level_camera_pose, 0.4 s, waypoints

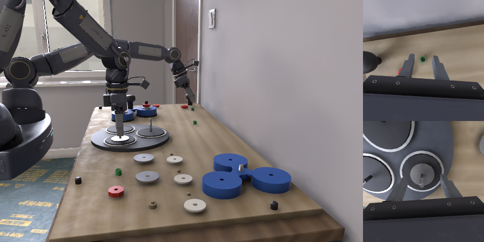R -200 285 930, 0 100 0, 24 0 -97, 70. L 54 281 1421, 44 90 -2, -4 0 -100, 37. Base. Camera 358, 0 27 96, 100 0 0
R450571482500600500524500403070 L513570605544590498496500400037 B500500500

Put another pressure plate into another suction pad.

R457559469500600500524500403078
